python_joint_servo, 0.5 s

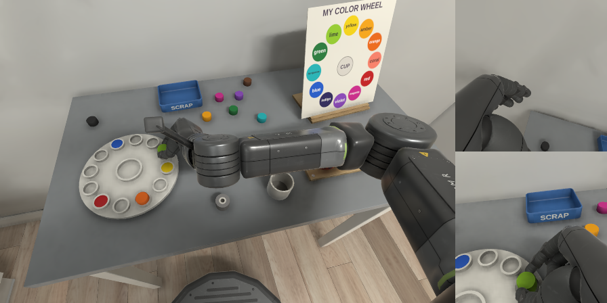R joints 79 18 -88 117 21 -74 127, 460 120 36, 11 66 -74, 99 -16 0, 10, tips 15 29 124, 15 63 125, 7 45 62, -10 42 56, -22 42 51. L joints 41 77 14 122 77 -87 84, 456 375 298, 45 -55 -70, -77 -64 0, 96, tips 15 12 123, 21 -106 124, 4 -106 125, -13 -107 122, -28 -104 102. Torso joints 185. Base. Camera 150 -3 456, 57 -5 -82, -7 -100 1
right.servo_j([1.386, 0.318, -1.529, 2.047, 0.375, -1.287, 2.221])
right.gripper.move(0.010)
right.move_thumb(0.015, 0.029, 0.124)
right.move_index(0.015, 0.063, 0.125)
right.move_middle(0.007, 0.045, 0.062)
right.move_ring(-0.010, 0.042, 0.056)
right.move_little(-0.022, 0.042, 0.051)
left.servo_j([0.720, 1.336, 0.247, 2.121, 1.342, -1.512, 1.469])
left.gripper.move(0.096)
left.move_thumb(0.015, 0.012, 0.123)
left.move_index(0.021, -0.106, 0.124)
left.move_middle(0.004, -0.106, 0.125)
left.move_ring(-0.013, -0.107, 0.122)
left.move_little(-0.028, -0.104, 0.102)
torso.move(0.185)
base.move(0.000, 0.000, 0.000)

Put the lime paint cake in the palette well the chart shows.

right.servo_j([1.374, 0.314, -1.534, 2.042, 0.359, -1.291, 2.228])
right.gripper.move(0.000)
right.move_thumb(0.016, 0.037, 0.122)
right.move_index(0.016, 0.055, 0.123)
right.move_ring(-0.010, 0.043, 0.056)
